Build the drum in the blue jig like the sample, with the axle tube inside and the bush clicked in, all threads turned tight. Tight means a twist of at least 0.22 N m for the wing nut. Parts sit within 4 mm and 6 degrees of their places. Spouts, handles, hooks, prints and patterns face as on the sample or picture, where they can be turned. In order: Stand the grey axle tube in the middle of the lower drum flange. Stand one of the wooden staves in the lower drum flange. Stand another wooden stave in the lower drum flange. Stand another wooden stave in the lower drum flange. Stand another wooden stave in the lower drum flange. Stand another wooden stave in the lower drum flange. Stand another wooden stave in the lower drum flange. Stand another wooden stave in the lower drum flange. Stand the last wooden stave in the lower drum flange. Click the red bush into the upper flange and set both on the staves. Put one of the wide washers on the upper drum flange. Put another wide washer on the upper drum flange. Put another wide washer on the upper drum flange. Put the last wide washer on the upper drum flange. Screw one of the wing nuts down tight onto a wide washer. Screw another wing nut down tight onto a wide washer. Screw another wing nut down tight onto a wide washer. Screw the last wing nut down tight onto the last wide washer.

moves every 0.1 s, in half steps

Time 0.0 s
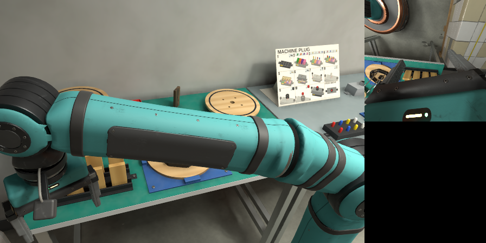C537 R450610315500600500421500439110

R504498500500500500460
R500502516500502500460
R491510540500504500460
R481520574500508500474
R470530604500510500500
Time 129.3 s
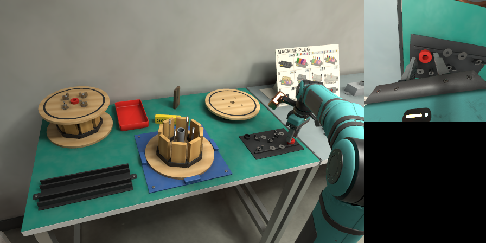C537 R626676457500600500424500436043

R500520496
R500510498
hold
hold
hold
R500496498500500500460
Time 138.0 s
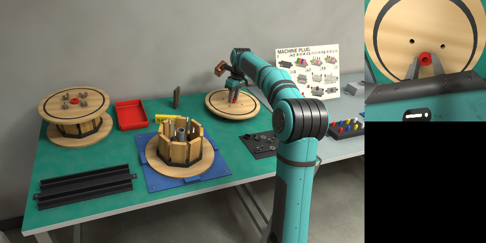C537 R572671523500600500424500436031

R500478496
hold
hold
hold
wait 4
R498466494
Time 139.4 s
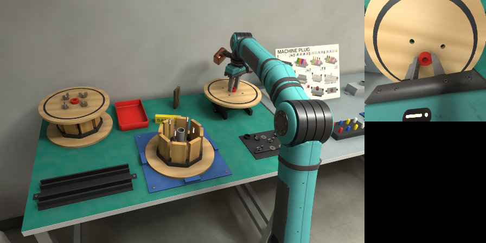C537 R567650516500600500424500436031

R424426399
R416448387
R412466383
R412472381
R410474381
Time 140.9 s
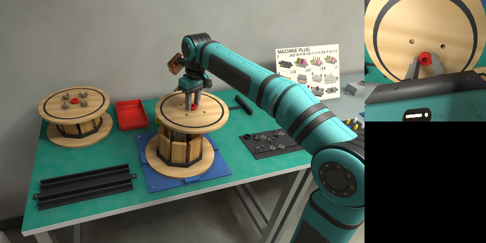C537 R513633446500600500424501435031

R429496407
R451514435
R473526464
R490524484
hold
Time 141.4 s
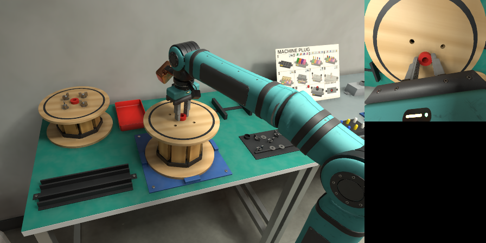C537 R505637436500600500424500436031

R500502498
hold
hold
hold
hold
R502494500
hold
hold
R502496498
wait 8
R502498498500502500500
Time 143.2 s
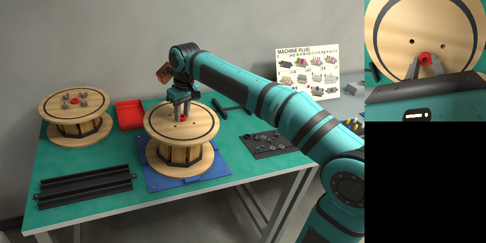C537 R505638436500600500424500436031

R502502498
R502506498
R502508498
R502510498
R502510498
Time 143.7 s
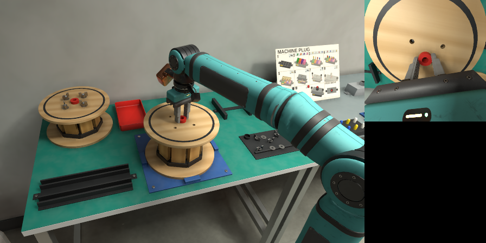C537 R505640436500600500423500436031

R500510498
R500510498
R500510498
R502510498
R502510498
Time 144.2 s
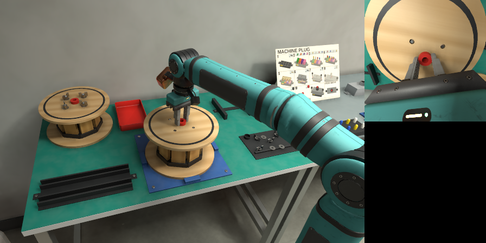C537 R505642436500600500423500436031

R502510498
R502510498
R500510500
R500510500
R500510498
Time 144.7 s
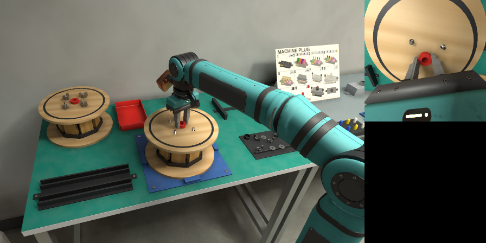C537 R505646436500600500423500436031

hold
R502500498
hold
hold
hold
R502500498500500500513
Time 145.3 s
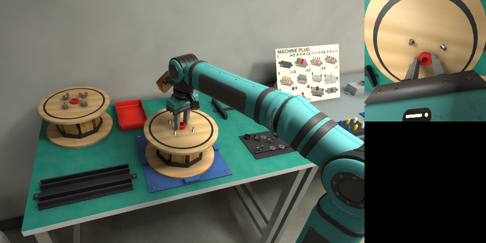C537 R505647436500600500423500436031

hold
hold
hold
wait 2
R500472498
R506446498
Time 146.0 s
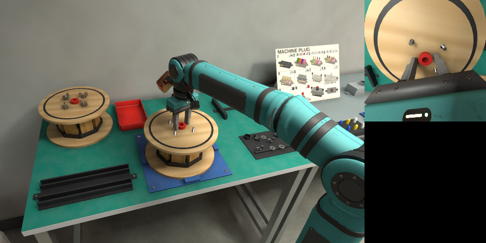C537 R505647436500600500423500436044

R528426500500498500500
R558428505
R590460507500496500500
R614498510500494500492
R626528512500494500500
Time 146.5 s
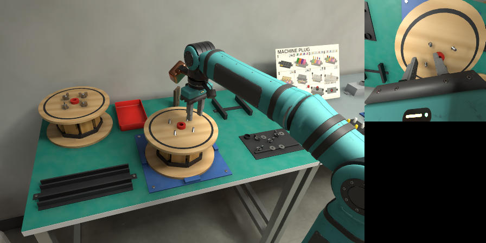C537 R517636437500600500424500435040

R630542512500494500500
R630546512500494500500
R630546510500492500500
R632546512
R632546510502492498500
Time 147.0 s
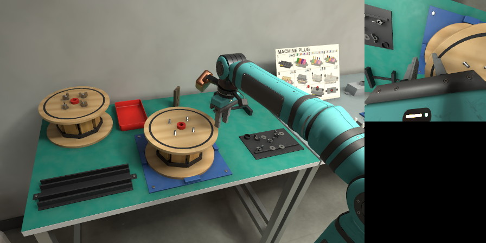C537 R546646440499600500428499431036

R632546512502494498500
R630546512502492498500
R630546512500494498500
R632546512500494498500
R632548510500494498500
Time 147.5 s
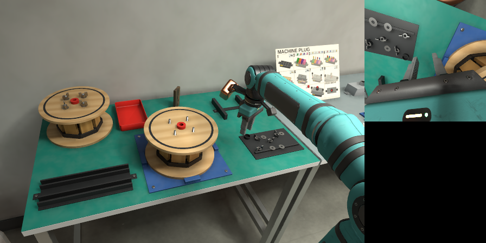C537 R569655443499600500431499428036

R632546510500494498500
R630546510500492498500
R628546512
R614548510500494498500
R596548509
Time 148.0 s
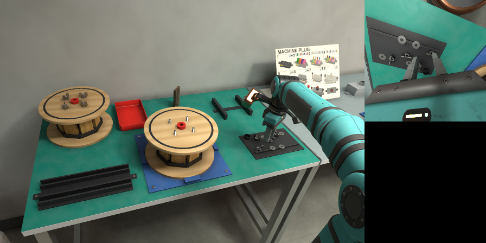C537 R595665445499600500434499425036

R564546505502496498500
R536542503
R516528500
R506514498
hold
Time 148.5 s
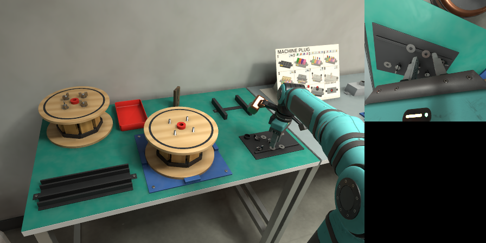C537 R604673446500600500435500424036

hold
hold
hold
hold
R498498498
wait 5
R500510496500500500495
R498524496
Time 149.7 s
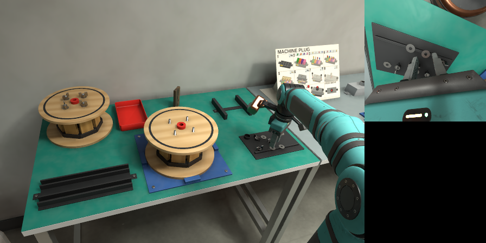C537 R603673446500600500435500424035

R498534496
R498532496
R500520496
hold
hold
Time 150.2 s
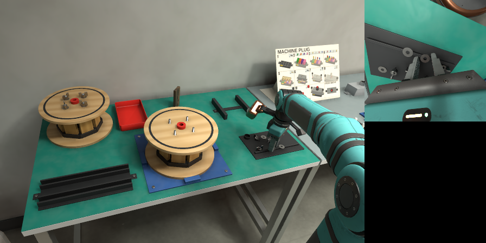C537 R603679446500600500435500424031

R500498498
hold
hold
R500498498500500500469
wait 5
R500472498
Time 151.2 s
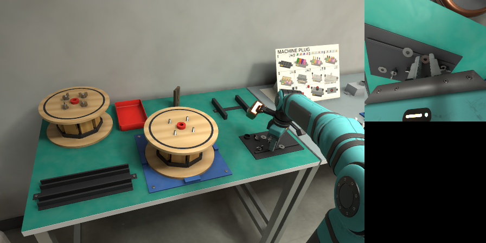C537 R603679446500600500435500424022

R498442498
R488406498
R474384496
R450380495
R426386495
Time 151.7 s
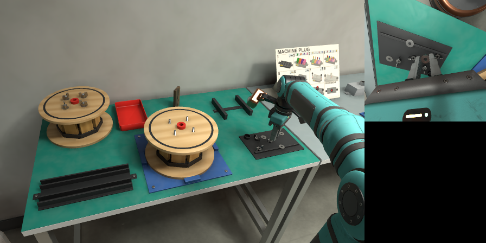C537 R600662445500600500435500424022

R400408494
R382430494
R370454492
R364468492
R360474492
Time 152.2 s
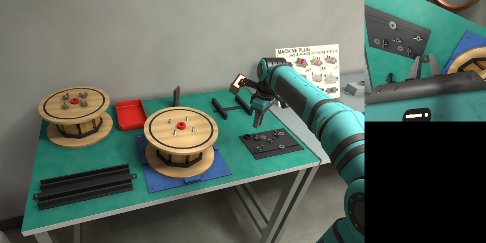C537 R580649445501600500435501424022

R358478492
R358480492
R358480492
R360478494
R360478494
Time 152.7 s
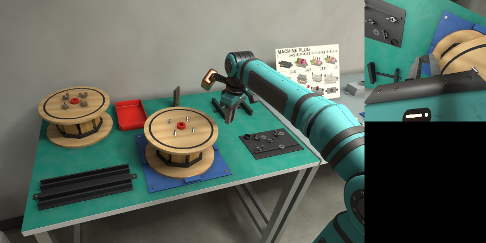C537 R549644444501600500435501424022

R360478494
R358480492
R358480492
R358480494
R360480494
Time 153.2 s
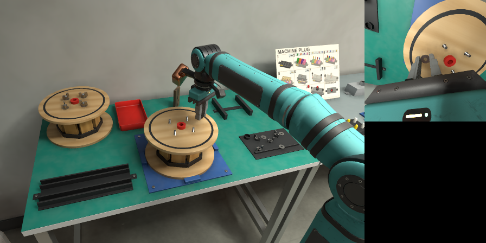C537 R520640443501600500435501424022

R362480494
R374490494
R392502494
R426518495
R460528495
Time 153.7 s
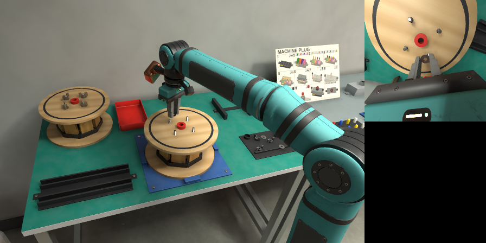C537 R497638442501600500435500424022

R486522498
R498512498
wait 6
R502498500
hold
hold
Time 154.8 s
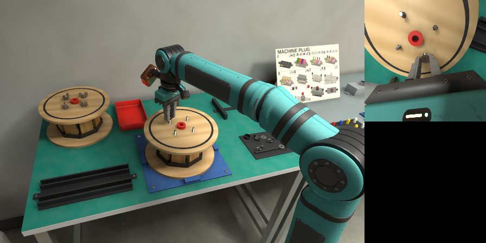C537 R494642442500600500435500424022

R502498498
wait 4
R502498498
R504500496
R504502496
R504506496
R502510498
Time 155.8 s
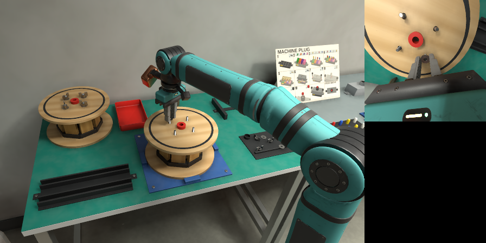C537 R495643441500600500435500424022

R502512498
R502514498
R502514498
R502514498
R502514498
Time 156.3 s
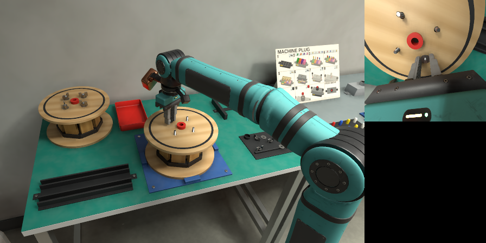C537 R495646441500600500435500424022

R502510498
hold
hold
hold
R500498498500500500511
hold
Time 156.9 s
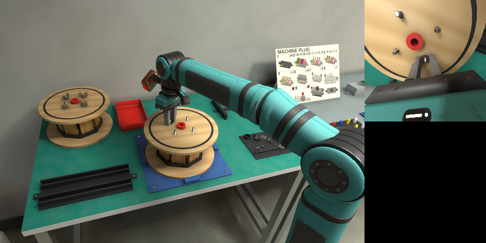C537 R495647441500600500435500424023

hold
hold
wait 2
R502472498
R504442498
R510406500
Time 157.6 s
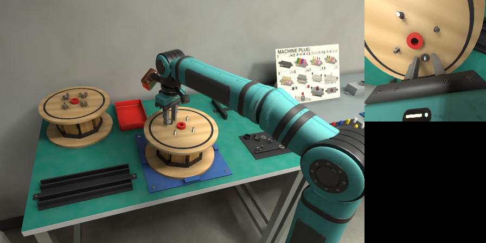C537 R494644441500600500435500424033

R522392500
R556418503
R592460503
R620506506
R632532506500500500504
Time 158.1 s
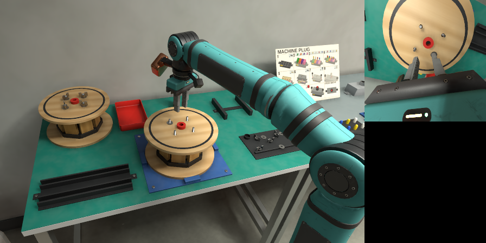C537 R504631442500600500435500424033

R632546506
R632550506
R632550506
R632550506
R634548506
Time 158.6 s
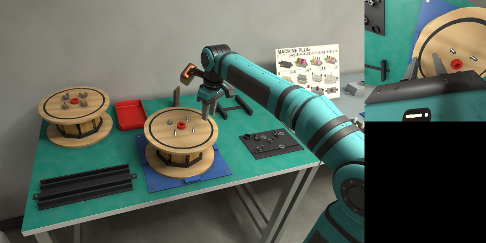C537 R533641444499600500435499424037

R632550506
R632548504
R632550506
R632548506
R634550506
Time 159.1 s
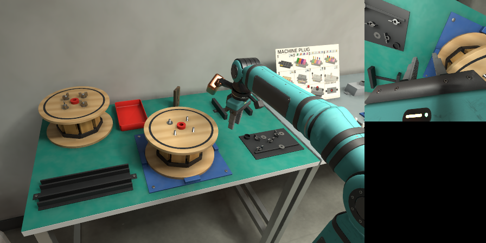C537 R560651445499600500435499424037

R632550506
R632550506
R632550506
R632550506
R634550506
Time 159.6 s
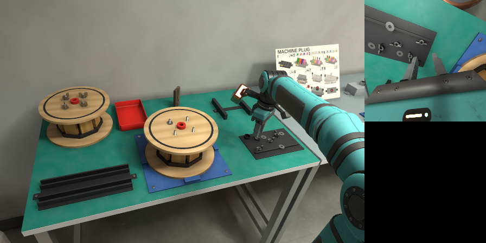C537 R586662447499600500435499424037

R630548506
R622544506
R606538506
R584530503
R560522501
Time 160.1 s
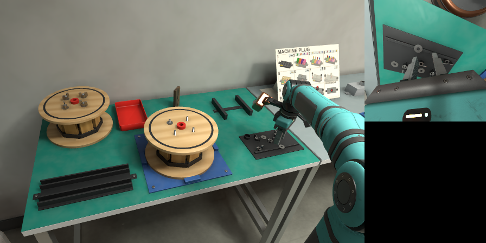C537 R610671448499600500435499424037

R534512501
R516504500
hold
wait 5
R498498496
hold
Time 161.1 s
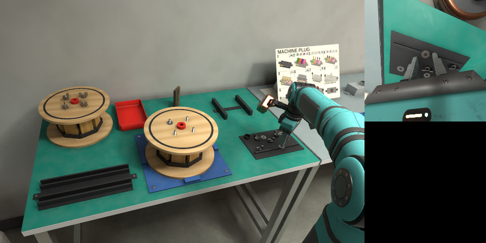C537 R614673448500600500435500424037

hold
hold
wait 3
R500512498500500500495
R500524498
R500534498
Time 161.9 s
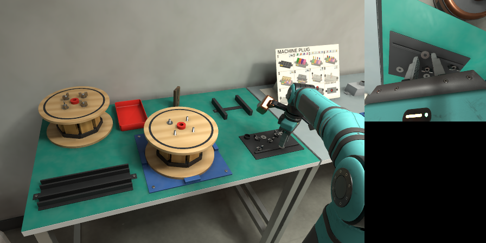C537 R614675448500600500435500424032

R500532498
hold
hold
R500500498
hold
hold
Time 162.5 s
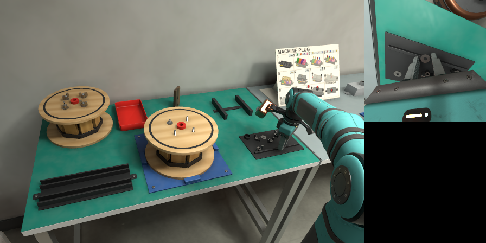C537 R614679448500600500435500424032

R498498498500500500469
hold
hold
hold
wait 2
R500470498
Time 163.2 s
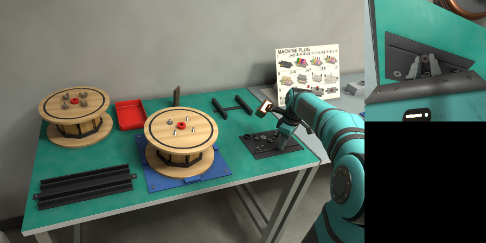C537 R614679448500600500435500424022

R498438496
R488400494
R470378490
R444376487
R416388481
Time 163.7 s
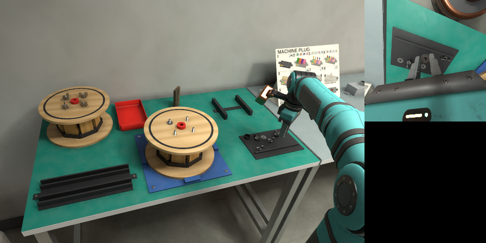C537 R608659447500600500435500424022

R392412476
R374436472
R362458470
R356470468
R355476466
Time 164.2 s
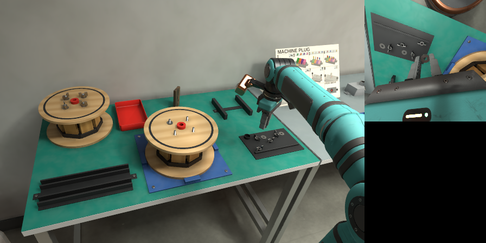C537 R586648443501600500435500424022

R354478468
R354478468
R354480468
R354480468
R354480468
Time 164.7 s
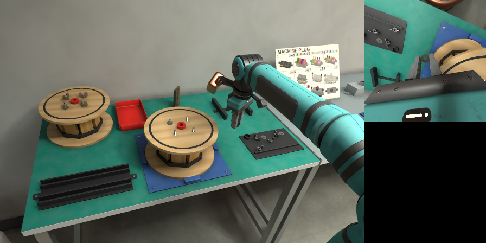C537 R553644436501600500435500424022

R354478468
R354478468
R354478468
R354480468
R354480468
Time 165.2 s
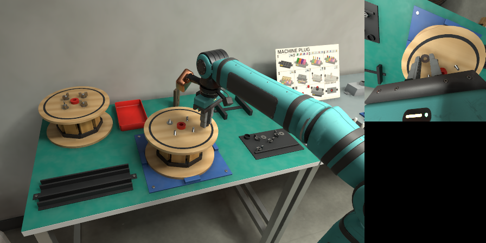C537 R524639430501600500435500424022

R356482468
R366490472
R384500474
R418518483
R452528489
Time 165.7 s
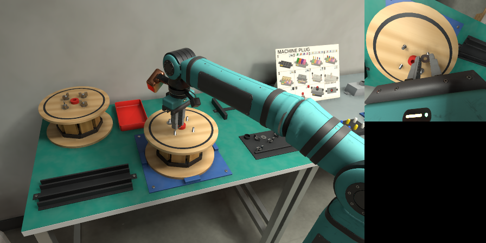C537 R502638425500600500435500424022

R480526496
hold
hold
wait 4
R504500500
hold
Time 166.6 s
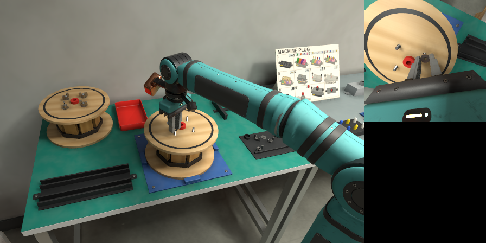C537 R499642425500600500435500424022

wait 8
R502498498
R502500498
R502504498
R502508498
R502512498
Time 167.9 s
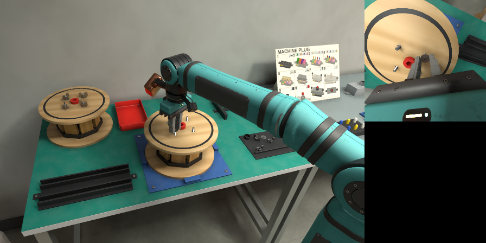C537 R499643425500600500435500424022

R502512498
R502512498
R502512498
R502512498
R502512498
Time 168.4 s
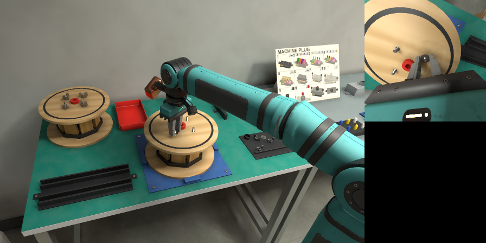C537 R499646425500600500435500424022

hold
R502504498
hold
hold
hold
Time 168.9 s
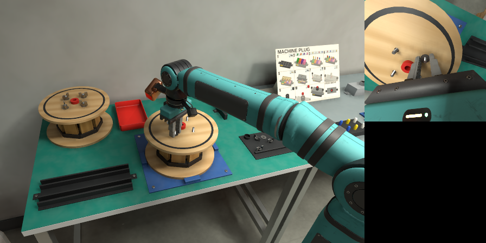C537 R500647425500600500435500424022

R500498500500500500510
hold
hold
R502498498
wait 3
R500472498
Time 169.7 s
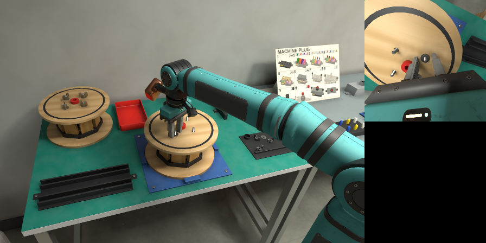C537 R500647425500600500435500424032

R502442500
R508406502
R522392506
R554420519500498500500
R585466533500496500500
